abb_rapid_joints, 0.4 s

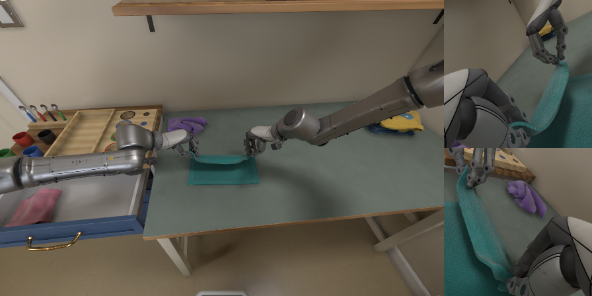R joints 98 54 -132 105 -16 -6 130, 612 -113 869, -4 10 -99, 74 68 4, 0, tips 18 47 132, 18 64 135, 6 64 136, -11 54 130. L joints 51 62 -74 116 43 -18 35, 610 109 869, 12 -35 -93, -59 73 -35, 0, tips 18 -45 134, 25 -58 136, 6 -56 135, -11 -51 132. Torso joints 696. Base. Head 0 46. Camera 137 0 1396, 69 0 -72, 0 -100 0
T_ROB_R: MoveAbsJ [97.8,54.5,-132.0,104.7,-16.4,-6.1,129.6], vmax, fine, tool0;
T_ROB_R: g_MoveTo 0.4;
T_ROB_R: Set_thumb [18.2,47.2,131.5];
T_ROB_R: Set_index [17.5,64.1,135.0];
T_ROB_R: Set_middle [5.5,63.5,135.6];
T_ROB_R: Set_ring [-11.3,54.3,130.4];
T_ROB_L: MoveAbsJ [50.9,62.2,-73.9,116.2,43.2,-18.2,34.9], vmax, fine, tool0;
T_ROB_L: g_MoveTo 0.0;
T_ROB_L: Set_thumb [17.7,-45.1,133.9];
T_ROB_L: Set_index [25.4,-57.9,136.1];
T_ROB_L: Set_middle [5.8,-56.1,134.9];
T_ROB_L: Set_ring [-11.4,-51.1,131.6];
Set_torso [696.3];
Set_base [0.0,0.0,0.0];
Set_head [0.1,45.9];

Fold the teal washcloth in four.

T_ROB_R: MoveAbsJ [94.2,55.4,-131.7,109.4,-20.6,-15.0,128.3], vmax, fine, tool0;
T_ROB_R: g_MoveTo 0.0;
T_ROB_R: Set_thumb [21.2,75.9,115.8];
T_ROB_R: Set_index [21.3,42.2,125.8];
T_ROB_R: Set_middle [5.7,50.5,129.5];
T_ROB_R: Set_ring [-11.2,54.4,130.5];
T_ROB_L: MoveAbsJ [40.6,60.4,-68.1,118.2,30.7,-19.7,36.6], vmax, fine, tool0;
T_ROB_L: Set_thumb [22.4,-81.7,113.3];
T_ROB_L: Set_index [19.9,-35.2,124.0];
T_ROB_L: Set_middle [5.5,-45.1,128.8];
T_ROB_L: Set_ring [-11.4,-51.0,131.6];
